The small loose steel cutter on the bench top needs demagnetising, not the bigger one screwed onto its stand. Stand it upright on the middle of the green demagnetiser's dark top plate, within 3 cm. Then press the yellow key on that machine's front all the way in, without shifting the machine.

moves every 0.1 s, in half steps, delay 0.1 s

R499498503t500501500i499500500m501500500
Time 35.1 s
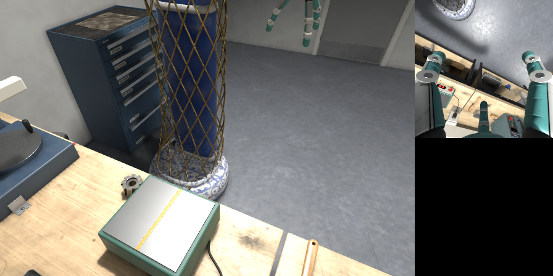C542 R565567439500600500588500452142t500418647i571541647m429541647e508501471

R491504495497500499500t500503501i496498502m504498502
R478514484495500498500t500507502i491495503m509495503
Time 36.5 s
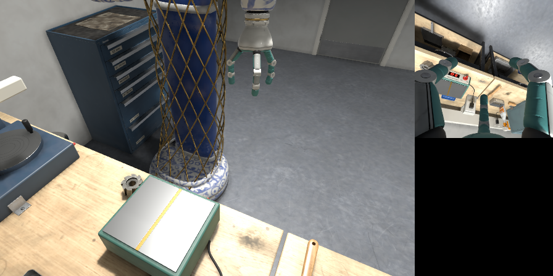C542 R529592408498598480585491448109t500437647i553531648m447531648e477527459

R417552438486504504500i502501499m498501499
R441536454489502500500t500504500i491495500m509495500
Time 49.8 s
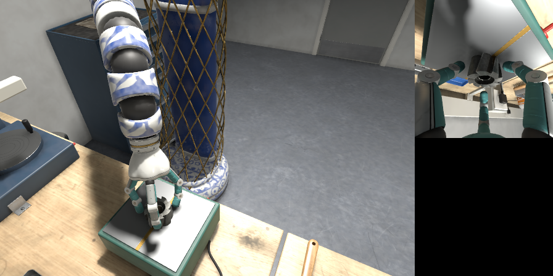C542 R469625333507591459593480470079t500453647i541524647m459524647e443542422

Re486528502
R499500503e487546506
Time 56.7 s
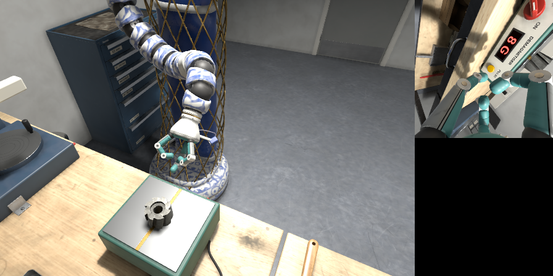C542 R472642378465567434468426441010t500500647i517510609m483509608e476613485

R474528459
R477522462
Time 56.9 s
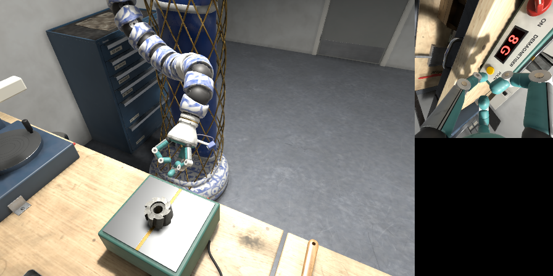C542 R470644374464567434468425441010t500500647i517510608m483509608e474613482

R479510467
R485500476499500498500
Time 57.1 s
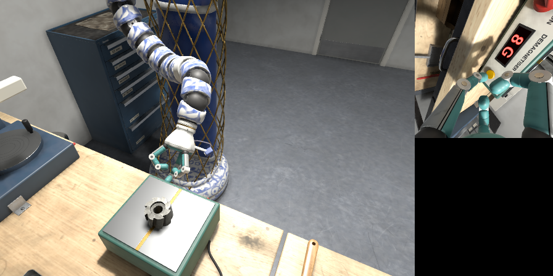C542 R467647370464567435469426441010t500500647i517510608m483509608e471613478

R490496482
R492496486
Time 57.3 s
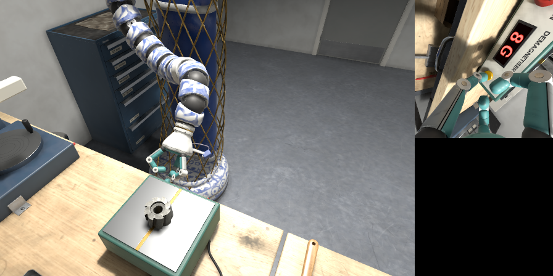C542 R466647369464567435468426441010t500500647i517510608m483509608e470613477

R493496488
R494498492
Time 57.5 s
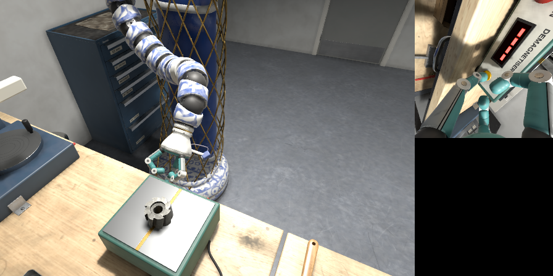C542 R466647368465567435468426441010t500499647i517510608m483509608e470613476

hold
Rt500502499
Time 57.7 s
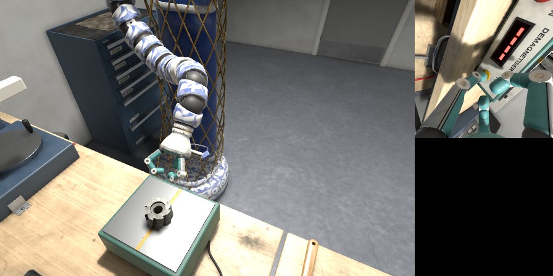C542 R466646368465567435468426441011t500498647i517510608m483509608e470612475

Rt500503499
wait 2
R506498513
R519490533500500500500t500504498
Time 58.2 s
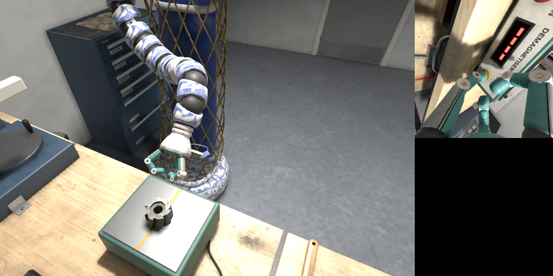C542 R466646368465567435468426441011t500499647i517510608m483509608e470612475

R534468564506500498500
R544440581512500493500t500501499
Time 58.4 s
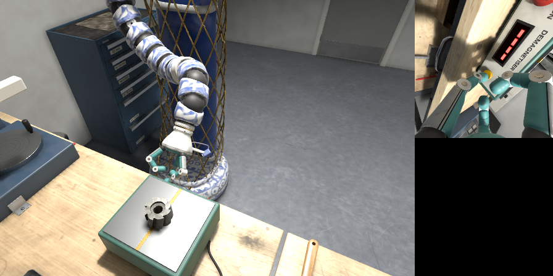C542 R467646370465567435468426441011t500501646i517510608m483509608e470613477

R545420583518500490500t500499501
R540416572522500490500t500498501
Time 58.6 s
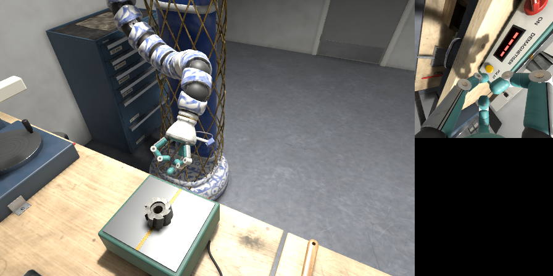C542 R471640378467571437466429438011t500502646i517510608m483509608e474611481

R528426555520502491500
R522444541515502494500
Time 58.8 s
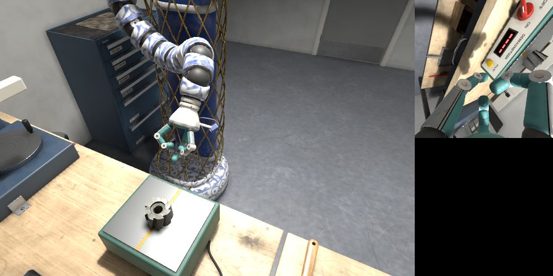C542 R474633383470575441464434434010t500501647i517510608m483509608e478606484

R512466523509502496500
hold
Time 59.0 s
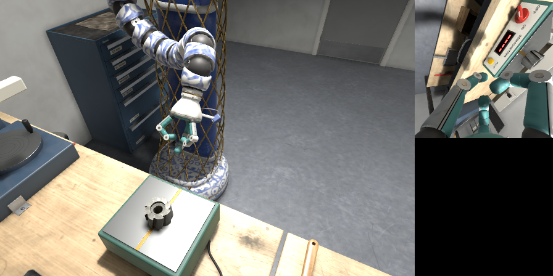C542 R476629387471578444463437432010t500500647i517510608m483509608e480602484

R502494506
hold
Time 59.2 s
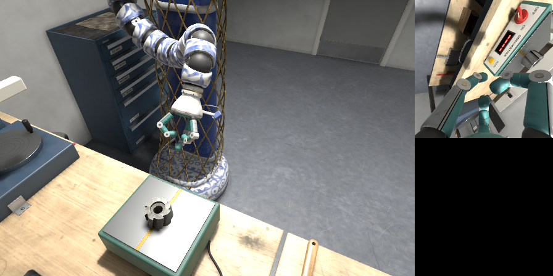C542 R476628387471579446462439431010t500500647i517510608m483509608e481600484

hold
Rt500496502i501500504m499501504
Rt500476507i508505521m492505521
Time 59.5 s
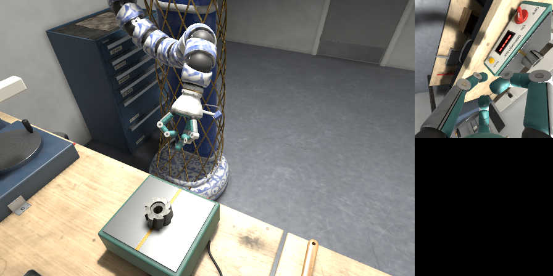C542 R477628387471579446462439431010t500500647i517510608m483509608e481599484

Rt500447508i529517537m471517537
Rt500437501i543525533m457525533
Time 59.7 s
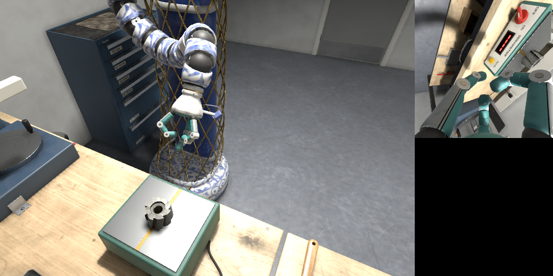C542 R477628387471579446462439431017t500493650i518510615m482511615e481599484

Rt500447494i545526516m455526516
Rt500466491
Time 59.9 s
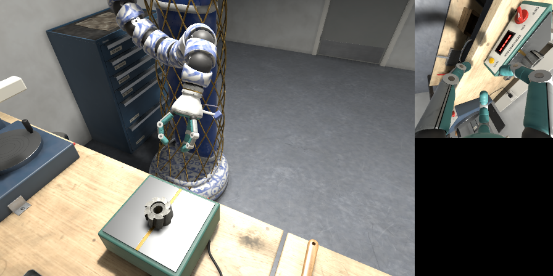C542 R477628387471579446462439431081t500452655i542524645m458524644e481599484

hold
hold
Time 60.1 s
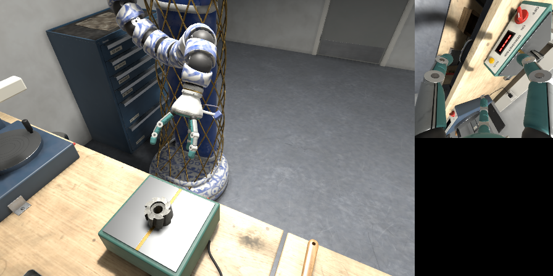C542 R477628387471579446462439431137t500425649i567539648m433539648e481599484

hold
hold
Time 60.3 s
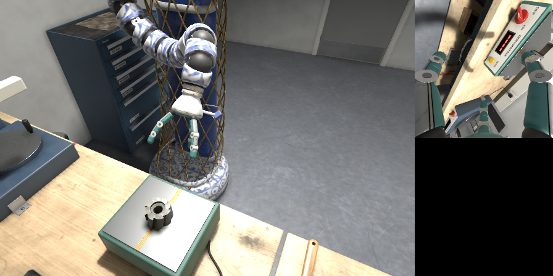C542 R477628387471579446462439431142t500418647i570541647m430540647e481599484

hold
hold
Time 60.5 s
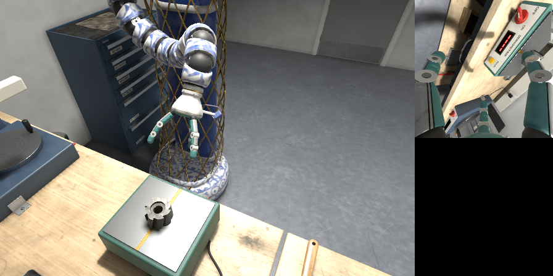C542 R477628387471579446462439431142t500418646i570541647m430541647e481599484

hold
hold
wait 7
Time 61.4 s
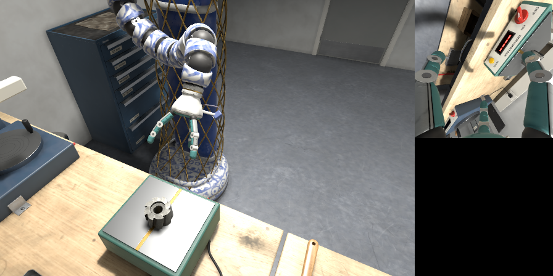C542 R477628387471579446462439431142t500418646i570541647m430541647e481599484

hold
hold
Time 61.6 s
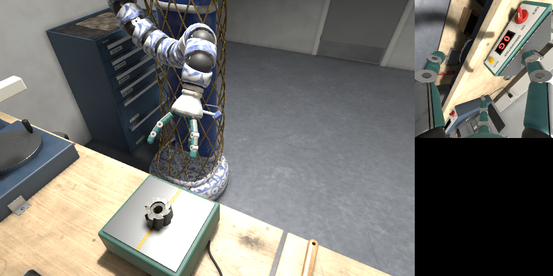C542 R477628387471579446462439431142t500418646i570541647m430541647e481599484

hold
hold
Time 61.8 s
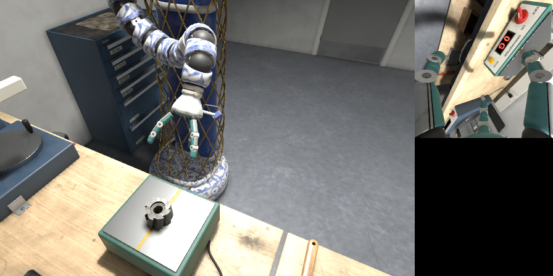C542 R477628387471579446462439431142t500418646i570541647m430541647e481599484

hold
hold
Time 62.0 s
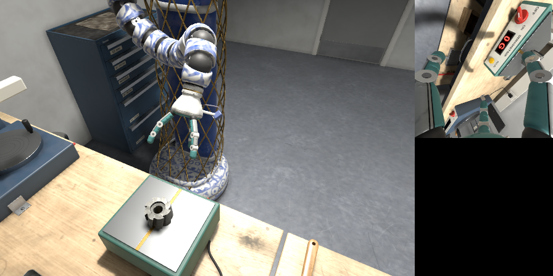C542 R477628387471579446462439431142t500418646i570541647m430541647e481599484

hold
hold
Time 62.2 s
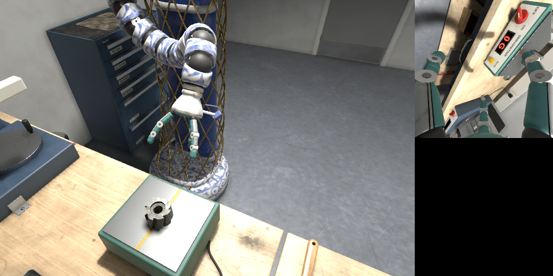C542 R477628387471579446462439431142t500418646i570541647m430541647e481599484

done
